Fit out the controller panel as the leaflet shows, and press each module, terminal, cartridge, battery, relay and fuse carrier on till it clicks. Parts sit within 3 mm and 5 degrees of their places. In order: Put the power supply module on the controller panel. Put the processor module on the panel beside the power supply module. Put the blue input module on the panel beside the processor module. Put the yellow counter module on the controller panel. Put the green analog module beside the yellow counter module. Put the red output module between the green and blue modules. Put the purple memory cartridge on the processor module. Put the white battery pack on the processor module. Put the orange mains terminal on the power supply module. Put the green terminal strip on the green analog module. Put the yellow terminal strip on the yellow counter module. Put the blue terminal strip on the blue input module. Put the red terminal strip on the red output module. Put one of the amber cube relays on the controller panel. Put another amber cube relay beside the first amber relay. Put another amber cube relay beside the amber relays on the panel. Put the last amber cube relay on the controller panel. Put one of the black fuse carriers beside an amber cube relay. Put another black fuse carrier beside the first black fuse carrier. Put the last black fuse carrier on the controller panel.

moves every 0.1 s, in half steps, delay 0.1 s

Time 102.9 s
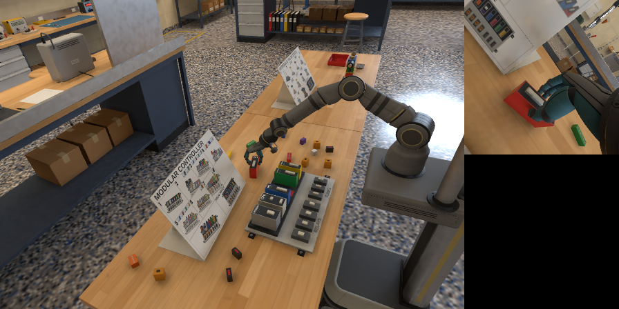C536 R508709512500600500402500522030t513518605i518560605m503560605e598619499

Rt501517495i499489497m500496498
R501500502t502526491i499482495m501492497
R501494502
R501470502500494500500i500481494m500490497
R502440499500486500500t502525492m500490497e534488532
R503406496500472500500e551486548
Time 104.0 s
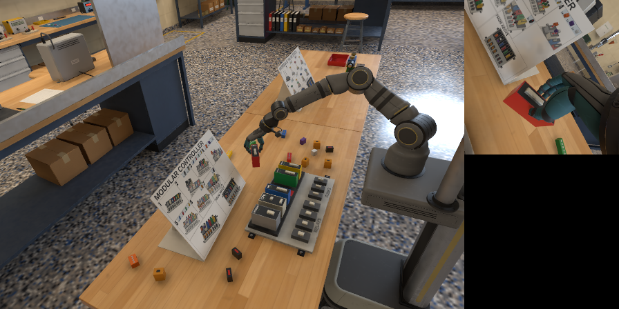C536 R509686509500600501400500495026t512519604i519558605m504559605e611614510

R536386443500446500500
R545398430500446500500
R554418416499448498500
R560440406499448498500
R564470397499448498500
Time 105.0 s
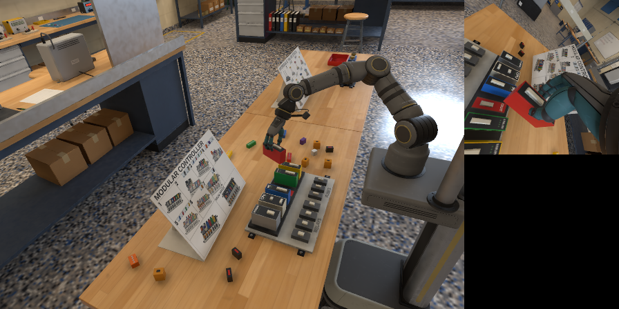C536 R529670479500600501426500433026t512520604i518558605m503559605e622611515

R530612453499448498500
R520616469500452500500
R513608482498460501500
R507594492500470500500
R504564495500482500500
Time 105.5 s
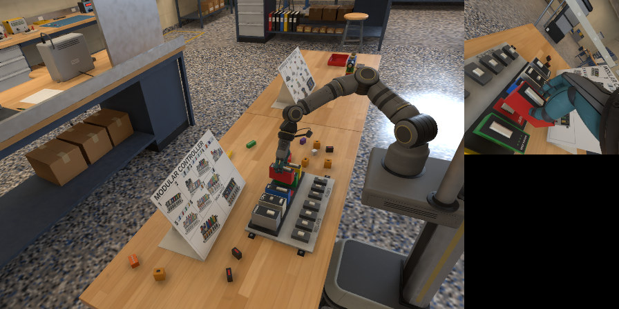C536 R534691471500600500451500413026t512520604i518558605m503559605e616625519

hold
hold
R500502500
hold
hold
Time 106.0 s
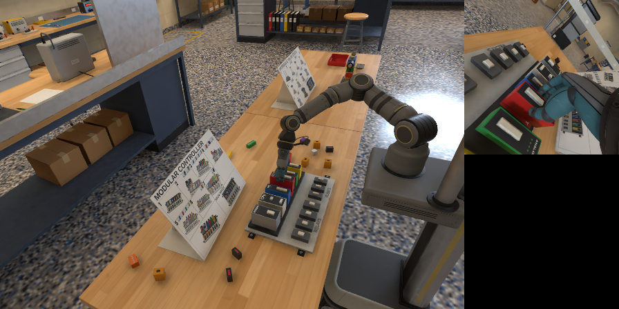C536 R534697471500600500456501410026t512520604i518558605m503559605e614628520

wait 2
R501506502498502501500t504526491
R502514504
R502522504
R502526504
R501528502
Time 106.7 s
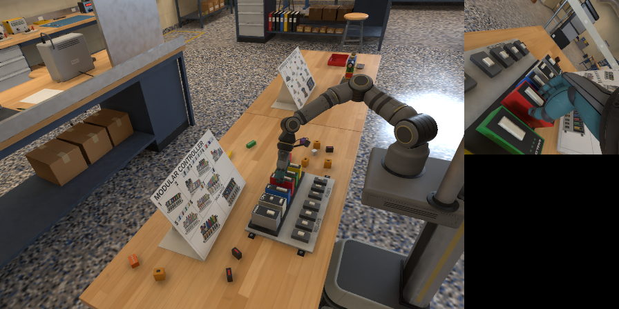C536 R534700471500600500455500411026t514520604i518558605m503559605e614629520

R501530502
R501530502
R503536501
R501532502
hold
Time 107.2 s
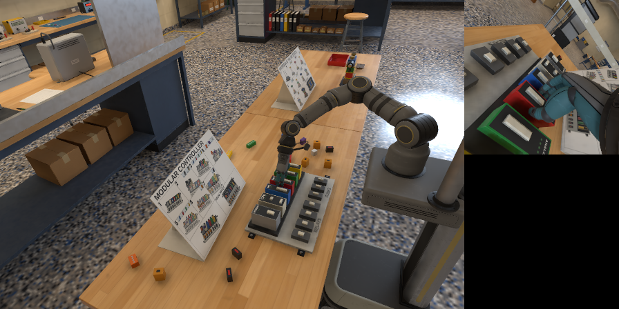C536 R534703471499600499455499411026t513520604i517558605m503558605e614631520

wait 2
R501510502
R502498504t501520494i500487496m500494498
R502494504t500507499i500495499m500498500
Rt500499500i500501500m500501500
hold
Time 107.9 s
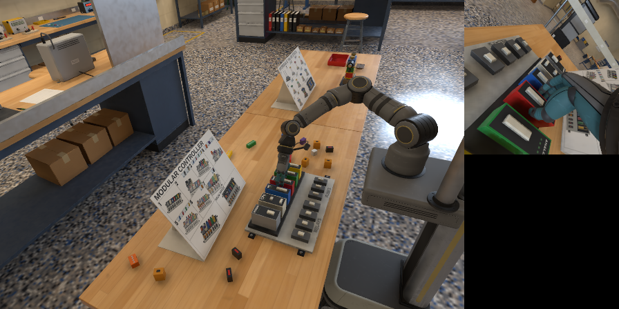C536 R534703471500600500455499411028t513519604i518559605m503559605e614630520

R501498502t500498500i500501500m500501500
Rt500498500i500501500m500502500
Rt500497500i500502500
Rm500502499
R500494500t501500500i500499500m500501499
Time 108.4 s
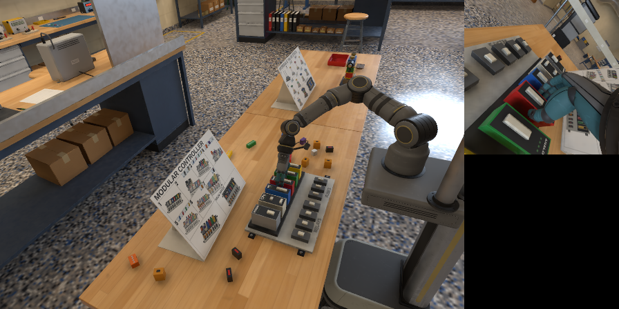C536 R535702471500600500455500411034t513516604i518562605m503561605e614630520

R500470500500504500500t500501500
R501444506500510500500t500501500
R501432529500522500500m500499500
R504438556499536498500e547458508
R508454581499546498500m500499501
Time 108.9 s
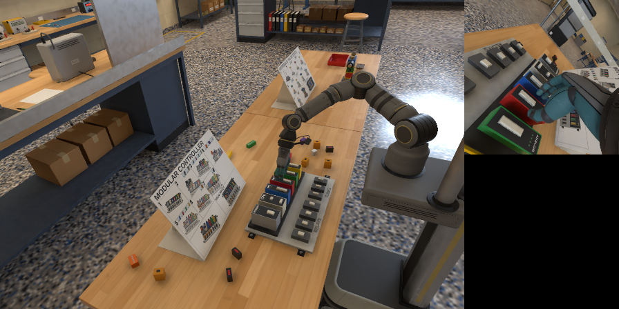C536 R535694474500600500447500415032t513516604i518561605m503561604e618624520

R509470597500550500500m500500501
R515482603500552500500i500501500
R516490606500554500500
R519494607500554500500
R522494608500554500500
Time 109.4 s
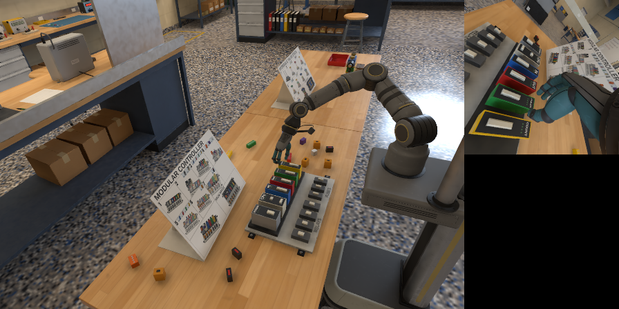C536 R536690491500600500424500436033t513516604i518562605m503561605e627619522

R526496608500552500500
R530498606500552500500
R533498604500552500500
R537500602500554500500
R539500602500554500500
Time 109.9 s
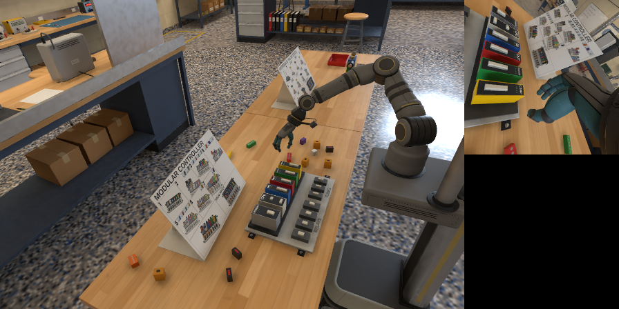C536 R542689514500600499405500469033t513516604i518562605m503561605e638611520

R543500602502554499500
R545500601502552499500
R548502599502552499500
R551502595501552502500
R556504595501554502500
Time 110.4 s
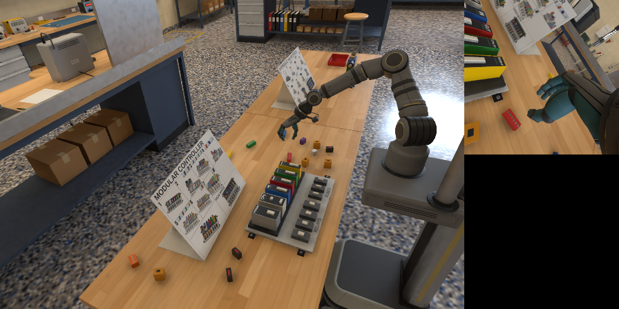C536 R550690533500600500400500504033t513516604i518562605m503562605e643605516

R558506592500554500500
R560506591502554499500
R564508589502554499500
R564510586502554499500
R567516582502554499500
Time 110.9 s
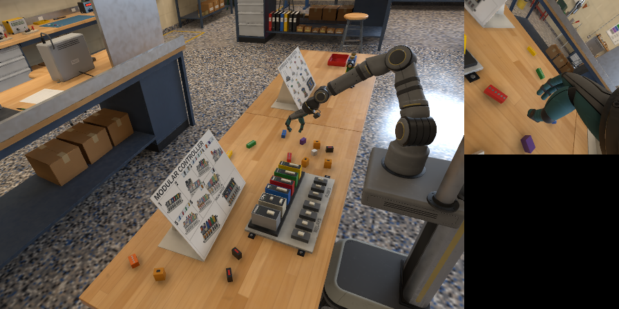C536 R562691551500600500408500539033t513516604i518562605m503561605e643600511

R566524581500552500500
R561542570500552500500
R553558560500552500500
R538572539502544499500
R521574523502536499500
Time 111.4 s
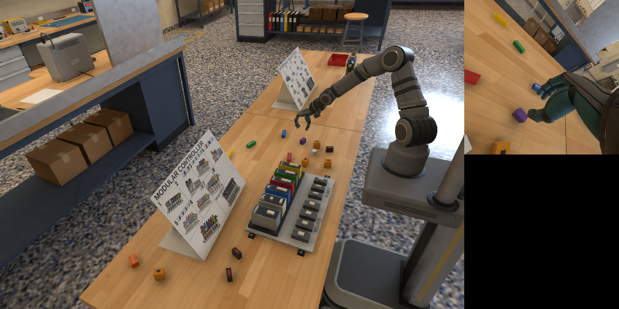C536 R572698563499600499425500566033t513516604i518562605m503562605e638598509

R509556509
R502534504502512499500
hold
hold
hold
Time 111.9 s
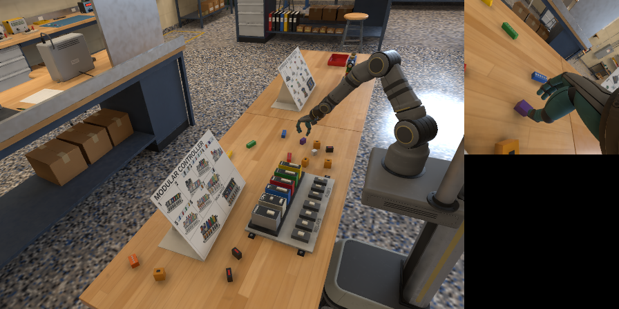C536 R574707565499600500434500575033t513516604i518562605m503561605e627601508

R500500500
R500504500
R501524497499498498500
R502546495499496498500
R502556495
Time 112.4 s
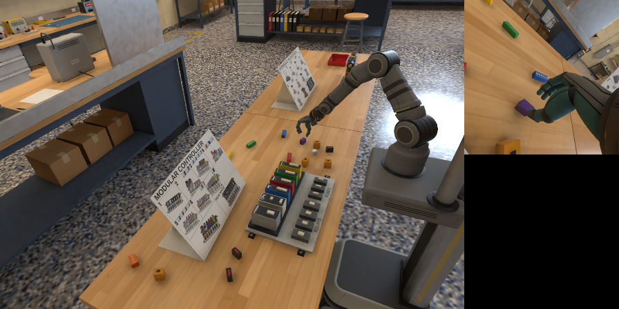C536 R574709565500600500433500574033t513516604i518562605m503561605e625602508

R503554496t500502500i500497500m500497500
R501540497t500508500i500491500m500492500
R500526500t499511500i500489500m500489500
Rt499510500i500494500m500495500
Rt500503500i500495500m500496500
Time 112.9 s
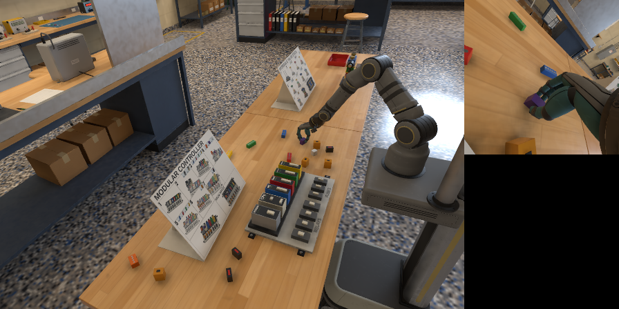C536 R574717564500600500432500574017t513524604i518553606m503553605e622606511

Rt501502499i500496499m500498499
Rt502512496i499489496m500495498
Rt502522491i499484493m501492496
Rt503525490i499484493
Rt503525490i499483493m501492497
Rm500492497
R499496498
